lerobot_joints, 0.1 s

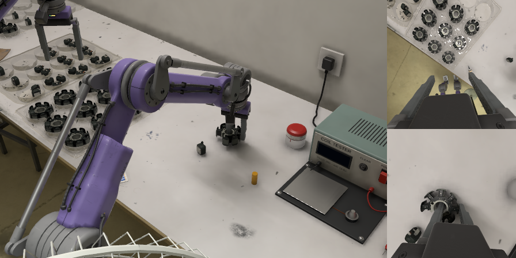R joints 37 44 113 8 73 -15, 502 -571 33, 16 -7 -98, -38 -92 1, 33. L joints -27 35 64 -4 81 24, 525 -85 320, 2 0 -100, -5 -100 0, 80. Torso joints 271. Camera -610 -398 923, 79 -3 -61, -5 -100 -2
{"right_j1.pos": 36.7, "right_j2.pos": 44.5, "right_j3.pos": 113.0, "right_j4.pos": 7.6, "right_j5.pos": 73.0, "right_j6.pos": -15.1, "right_grip.pos": 41, "left_j1.pos": -26.7, "left_j2.pos": 35.0, "left_j3.pos": 64.4, "left_j4.pos": -4.4, "left_j5.pos": 81.2, "left_j6.pos": 24.2, "left_grip.pos": 100, "t1.pos": 271.0}

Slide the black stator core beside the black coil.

{"right_j1.pos": 36.8, "right_j2.pos": 41.1, "right_j3.pos": 116.9, "right_j4.pos": 8.1, "right_j5.pos": 73.6, "right_j6.pos": -15.8, "right_grip.pos": 0, "left_j1.pos": -30.6, "left_j2.pos": 30.3, "left_j3.pos": 73.8, "left_j4.pos": -6.5, "left_j5.pos": 77.8, "left_j6.pos": 21.9, "left_grip.pos": 100, "t1.pos": 271.0}
